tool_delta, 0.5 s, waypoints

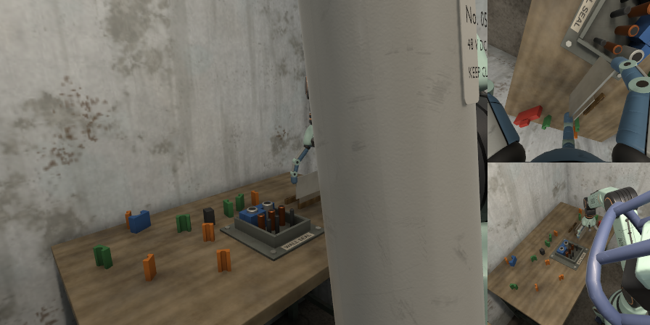R 201 248 798, 0 100 0, -63 0 78, 142, tips 0 -112 126, 65 38 146, -65 37 146. Base. Camera 397, -1 24 97, 100 6 0

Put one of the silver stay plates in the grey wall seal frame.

R499501500500500500500i486498503m514498503 B501499500
